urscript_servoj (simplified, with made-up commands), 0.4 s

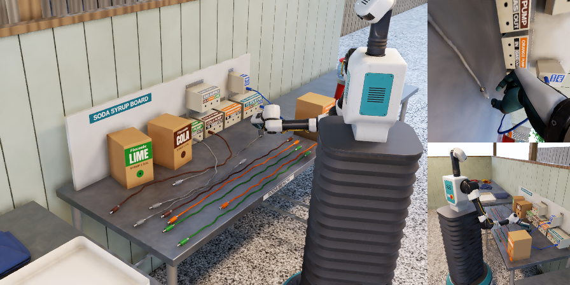R joints 0 24 82 -30 -63 26, 385 -540 50, -27 -61 -74, 90 -43 2, 11, tips 15 29 124, 15 65 125, 6 44 74, -10 40 66, -21 39 59. Torso joints 433. Base. Camera 307 1679 1053, 13 -89 -44, -99 -15 1
servoj([-0.0018, 0.4217, 1.4238, -0.5231, -1.1076, 0.4454])
rq_move(227)
set_thumb([0.015, 0.029, 0.124])
set_index([0.015, 0.065, 0.125])
set_middle([0.006, 0.044, 0.074])
set_ring([-0.010, 0.040, 0.066])
set_little([-0.021, 0.039, 0.059])
set_torso([0.433])
set_base([0.000, 0.000, 0.0000])

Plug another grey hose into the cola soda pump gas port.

servoj([0.0239, 0.3817, 1.3143, -0.5881, -1.0406, 0.5007])
rq_move(233)
set_thumb([0.015, 0.030, 0.125])
set_index([0.015, 0.063, 0.126])
set_middle([0.006, 0.043, 0.074])
set_ring([-0.010, 0.040, 0.065])
